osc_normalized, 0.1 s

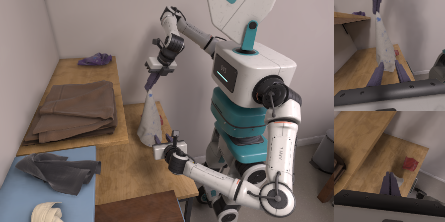R 441 -141 1112, 37 -33 -87, -89 -41 -22, 2. L 406 30 940, 5 -94 -34, -100 -5 0, 40. Base. Camera 546 756 1575, -18 -81 -55, -98 20 3

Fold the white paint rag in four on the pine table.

[0.001, 0.002, 0.002, -0.001, 0.000, 0.057, 0.93, 0.000, -0.001, -0.005, 0.000, 0.000, 0.000, 0.37, 0.000, 0.000, 0.000]
